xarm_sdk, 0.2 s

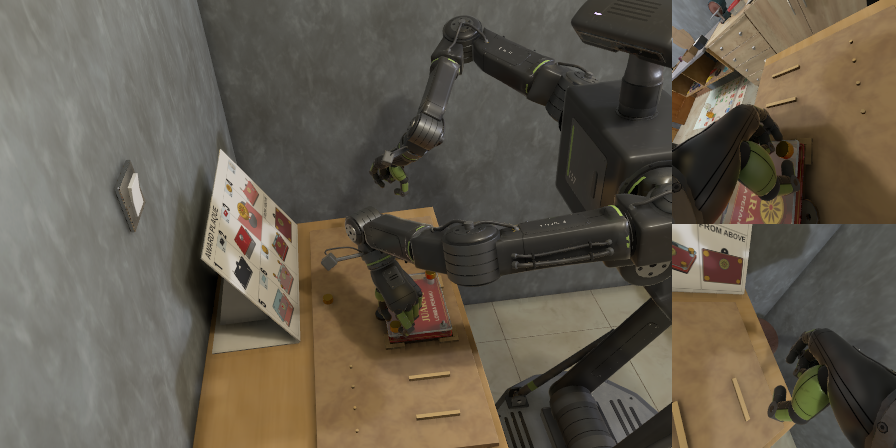R 442 -303 128, 0 0 -100, 64 -77 1, 21, tips 17 22 106, 17 72 108, 7 43 74, -10 41 65, -21 39 60. L 483 71 46, 0 0 -100, 48 -88 0, 17, tips 17 -24 106, 17 -69 108, 6 -44 74, -10 -41 66, -21 -40 59. Base. Camera 550 970 992, 2 -80 -59, -99 6 -11
right.set_servo_cartesian([442.2, -303.2, 128.0, 179.7, 0.0, 39.7])
right.set_gripper_position(184)
right.move_thumb(17.0, 22.2, 106.3)
right.move_index(16.5, 72.4, 107.9)
right.move_middle(6.7, 43.4, 73.6)
right.move_ring(-10.1, 40.7, 65.4)
right.move_little(-21.5, 39.1, 59.5)
left.set_servo_cartesian([483.4, 70.9, 46.0, -179.8, 0.1, 28.9])
left.set_gripper_position(151)
left.move_thumb(17.3, -24.5, 106.1)
left.move_index(17.0, -69.2, 107.8)
left.move_middle(6.1, -43.7, 73.9)
left.move_ring(-10.2, -40.5, 65.7)
left.move_little(-21.3, -39.5, 58.9)
base.move(0.0, 0.0, 0.0)

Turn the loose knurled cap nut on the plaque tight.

right.set_servo_cartesian([442.1, -302.9, 129.1, 179.6, -0.1, 39.7])
right.move_index(16.4, 72.4, 107.9)
right.move_middle(6.7, 43.9, 73.1)
right.move_ring(-10.1, 40.7, 65.5)
right.move_little(-21.2, 39.1, 59.5)
left.set_servo_cartesian([484.4, 70.8, 45.9, -179.7, 0.1, 56.9])
left.set_gripper_position(153)
left.move_thumb(17.2, -24.6, 106.0)
left.move_index(16.7, -68.4, 107.7)
left.move_middle(6.1, -43.3, 73.7)
left.move_ring(-10.3, -40.2, 65.5)
left.move_little(-21.6, -39.5, 58.3)
base.move(0.0, -0.2, 0.0)
